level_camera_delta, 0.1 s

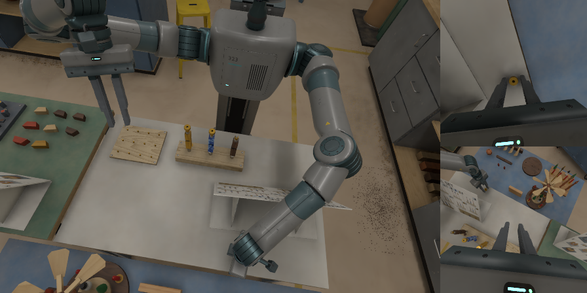R -214 467 349, 8 92 -38, -98 0 -20, 25. L 123 921 91, 0 100 0, -32 0 -95, 39. Base. Camera 1756, 6 85 52, 100 -7 0

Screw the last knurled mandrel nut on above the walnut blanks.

R500500500500500500500 L500500500499500501461 B500500500
